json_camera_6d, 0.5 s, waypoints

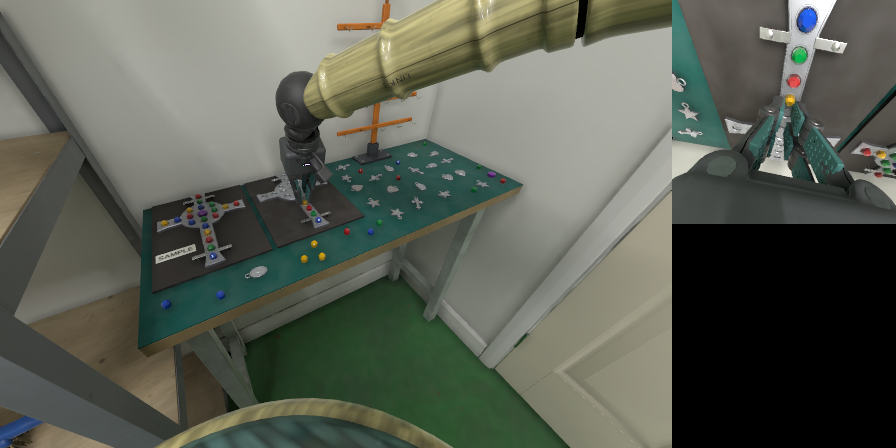R -81 -78 608, -12 52 85, -93 24 -28, 11. Camera 368, 0 -77 -64
{"arm": {"position": [-0.081, -0.078, 0.608], "rotation": [0.345, 0.822, -0.453, -0.931, 0.238, -0.276], "gripper": 0.011}}

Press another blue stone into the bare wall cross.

{"arm": {"position": [-0.082, -0.082, 0.605], "rotation": [0.344, 0.823, -0.452, -0.931, 0.238, -0.276], "gripper": 0.026}}
